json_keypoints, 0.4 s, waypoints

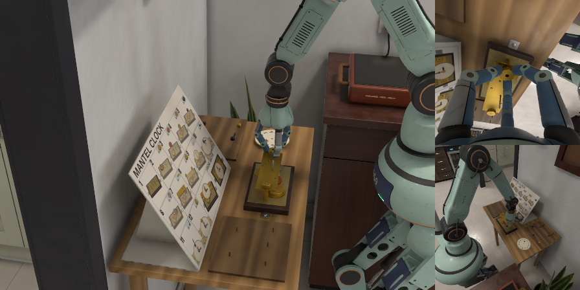R 356 -69 887, 1 0 -100, -90 43 -1, 19, tips 0 -18 146, 16 8 146, -14 8 146. Base. Camera 597 1303 1816, -5 -83 -55, -100 6 0
{"arm": {"points": [355.1, -69.5, 1007.3, 373.7, -77.6, 887.5, 338.6, -60.8, 887.2], "thumb": [0.0, -18.4, 146.1], "index": [15.6, 8.3, 145.9], "middle": [-14.3, 8.1, 146.0]}, "base": [0.0, 0.0, 0.000]}

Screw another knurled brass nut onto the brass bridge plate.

{"arm": {"points": [355.2, -69.4, 1008.2, 366.5, -75.5, 888.2, 345.9, -62.9, 888.1], "thumb": [0.0, -4.6, 139.3], "index": [0.6, -2.4, 137.1], "middle": [0.7, 0.1, 137.3]}}
